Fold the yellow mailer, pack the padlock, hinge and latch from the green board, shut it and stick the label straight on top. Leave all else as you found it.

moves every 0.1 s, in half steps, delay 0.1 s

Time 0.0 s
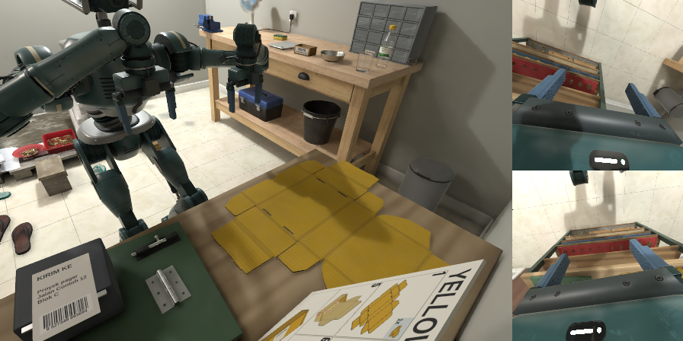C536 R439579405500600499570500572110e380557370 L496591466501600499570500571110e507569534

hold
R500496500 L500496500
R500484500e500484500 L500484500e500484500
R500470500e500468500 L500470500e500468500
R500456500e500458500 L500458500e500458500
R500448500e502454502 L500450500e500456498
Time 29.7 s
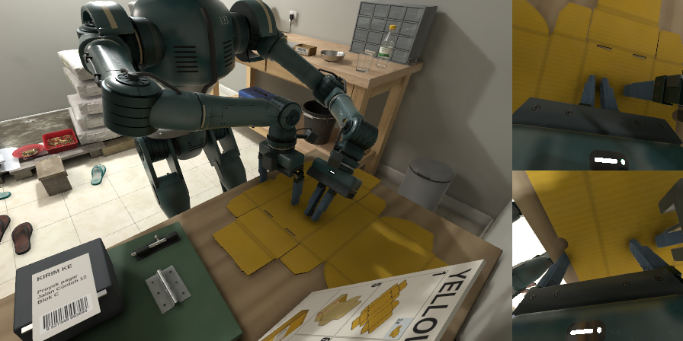C536 R520615386503600496563495423110e453545353 L536614361456581462436502577011e562573457

R506506494
R510504486
R510500486
R508498490
R508490490
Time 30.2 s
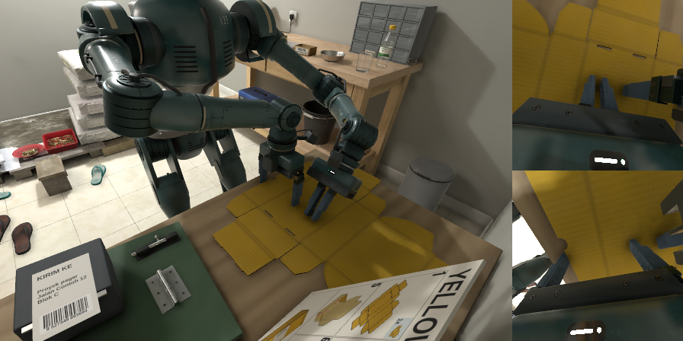C536 R521616385503600497563496423110e454546353 L536614361456581462436502577011e562573457

R508484490
R510476488494500496500
R508472488492502494500
R502490496496502496500
R494512506502500500500
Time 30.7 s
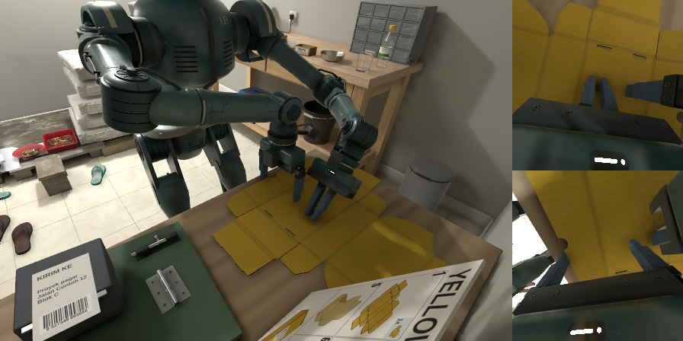C536 R521612385504600495563493423110e453543353 L536614361456581462436502577011e562573457

R492524508
R496524504502500502500
R506516494
R510506488
hold
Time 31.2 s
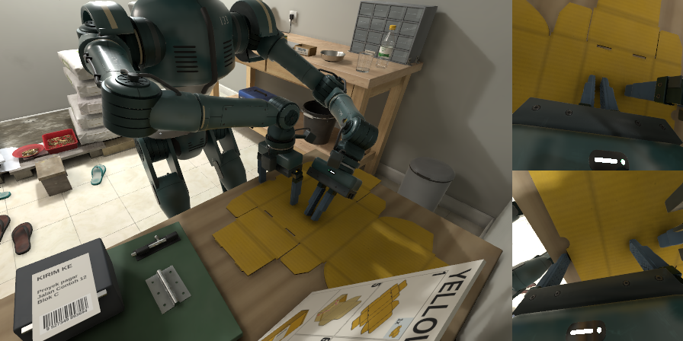C536 R520616386503600496563495423110e453546353 L536614361456581462436502577011e562573457

R506498494498500498500
R504490494494500496500
R504482494490500492495
R504478494490502490500
R506476494488502490492
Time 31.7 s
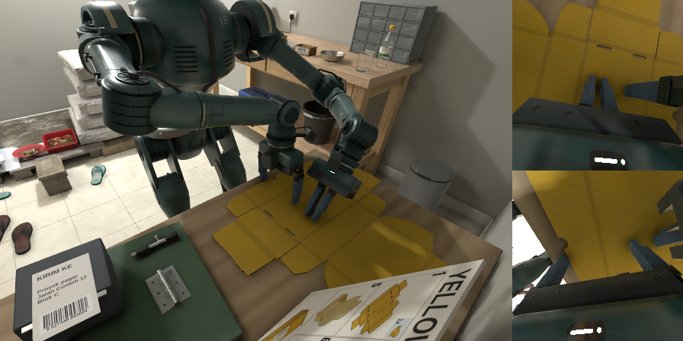C536 R520614386505600493564492423108e453544353 L536614361456581462436502577011e562573457

R506472492488500488500
R510470490488500488500
R508480490492502492500
R502494496
R500500498
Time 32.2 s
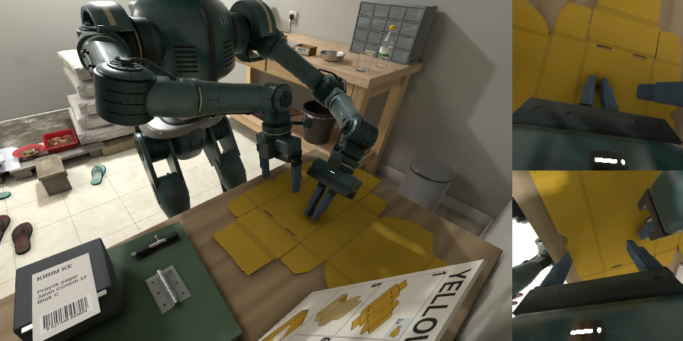C536 R521608385513598485562480424100e453540352 L536614361456581462436502577011e562573457

hold
R500502500502500502510
R496508506514500514500
R490518512527500523500
R492532508522500517500
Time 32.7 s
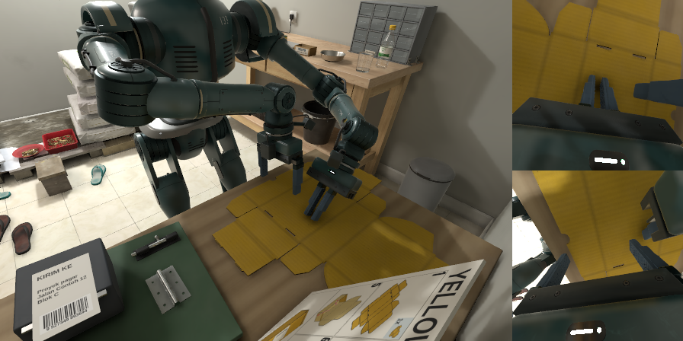C536 R520609386507599491563489423110e453541353 L536614361456581462436502577011e562573457

R496542502
R500538500
R502524500
R500512500
hold
